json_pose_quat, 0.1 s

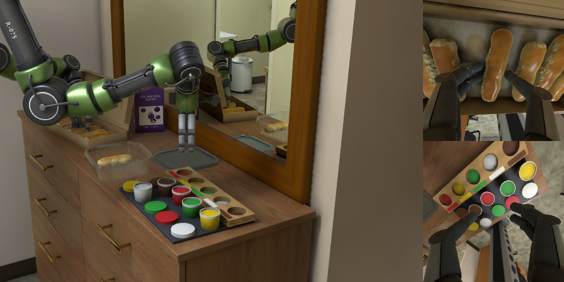R 475 -439 1098, 0 0 -100, -61 -79 0, 58, tips 0 -38 145, 12 37 146, -12 37 146. L 533 288 924, 1 -9 -100, 5 -99 9, 37, tips 0 28 145, 12 -26 147, -12 -27 147. Base. Camera -336 -1530 1588, 60 73 -34, 78 -63 2
{"right": {"position": [0.475, -0.439, 1.098], "rotation": [0.001, 0.947, -0.322, -0.001], "gripper": 0.058, "thumb": [0.000, -0.038, 0.145], "index": [0.012, 0.037, 0.146], "middle": [-0.012, 0.037, 0.146]}, "left": {"position": [0.533, 0.288, 0.924], "rotation": [0.046, 0.999, 0.025, 0.002], "gripper": 0.037, "thumb": [0.000, 0.028, 0.145], "index": [0.012, -0.026, 0.147], "middle": [-0.012, -0.027, 0.147]}, "base": [0.000, 0.000, 0.000]}

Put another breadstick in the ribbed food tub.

{"right": {"position": [0.475, -0.440, 1.098], "rotation": [0.000, 0.947, -0.322, -0.001], "index": [0.012, 0.036, 0.147], "middle": [-0.012, 0.036, 0.147]}, "left": {"position": [0.533, 0.286, 0.922], "rotation": [-0.003, 1.000, 0.025, 0.002], "thumb": [0.000, 0.027, 0.145], "index": [0.012, -0.027, 0.147], "middle": [-0.012, -0.026, 0.147]}}
